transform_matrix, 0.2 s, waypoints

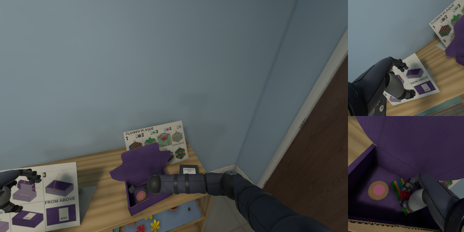R 551 -28 33, 0 0 -100, 100 -4 0, 21, tips 15 27 124, 24 61 125, 6 63 125, -10 41 61, -22 40 55. L 476 367 327, 17 -1 -98, -98 1 -17, 66, tips 15 -7 125, 24 -87 126, 6 -88 126, -10 -41 66, -22 -39 59. Base. Camera 137 -26 726, 84 -26 -48, -29 -96 0
right matrix: 0.044 0.999 0.000 0.551 0.999 -0.044 0.001 -0.028 0.001 0.000 -1.000 0.033; gripper: 0.021; thumb: 0.015 0.027 0.124; index: 0.024 0.061 0.125; middle: 0.006 0.063 0.125; ring: -0.010 0.041 0.061; little: -0.022 0.040 0.055
left matrix: -0.008 -0.985 0.173 0.476 -1.000 0.007 -0.006 0.367 0.004 -0.173 -0.985 0.327; gripper: 0.066; thumb: 0.015 -0.007 0.125; index: 0.024 -0.087 0.126; middle: 0.006 -0.088 0.126; ring: -0.010 -0.041 0.066; little: -0.022 -0.039 0.059
base: 0.000 0.000 0.000

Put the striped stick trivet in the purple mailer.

right matrix: 0.045 0.999 0.002 0.552 0.999 -0.045 0.002 -0.027 0.002 0.002 -1.000 0.031; gripper: 0.017; thumb: 0.015 0.028 0.124; index: 0.024 0.060 0.125; middle: 0.006 0.062 0.125; ring: -0.010 0.041 0.060; little: -0.021 0.040 0.054
left index: 0.024 -0.086 0.126; ring: -0.010 -0.041 0.065; little: -0.021 -0.039 0.059
base: 0.000 0.000 -0.001
